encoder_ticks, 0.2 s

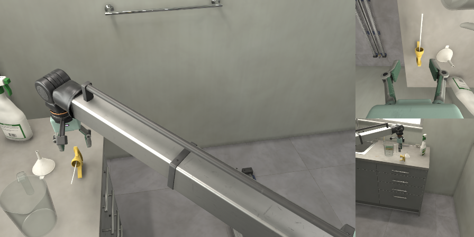R joints 46 97 295 274 -3 -94 43, 765 -745 289, -1 -7 -100, 100 2 -1, 69. Torso joints 668. Camera 564 -11 963, -12 -76 -64, -98 18 -2
2566,3152,295,274,2012,976,2537,69,668

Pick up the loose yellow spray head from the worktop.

2559,3145,298,276,2014,986,2567,69,668
